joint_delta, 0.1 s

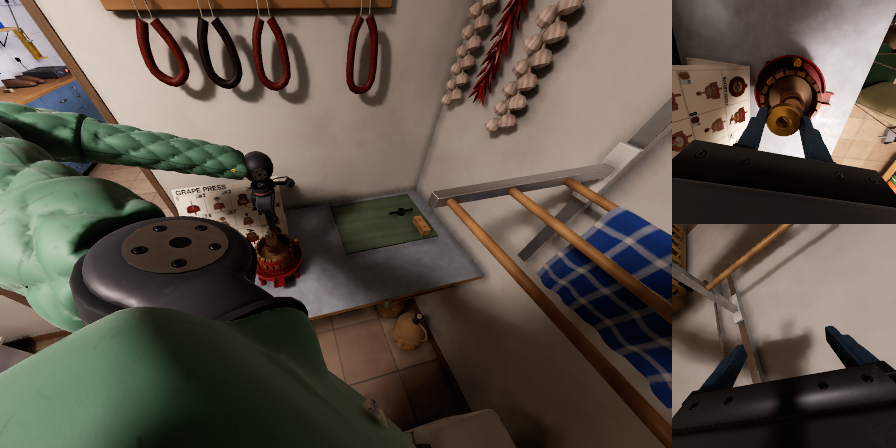R joints 58 143 -24 131 -66 68 -121, 333 -596 1638, 59 -32 -74, 67 71 23, 110. L joints 66 113 -92 133 -100 66 -14, 340 622 1061, 0 0 -100, -58 -81 0, 45. Torso joints 858. Base. Head 46 46. Camera 106 60 1619, 49 50 -72, 72 -70 0

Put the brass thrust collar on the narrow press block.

R499500501500500500500500 L495545483518497481474490 B500500500
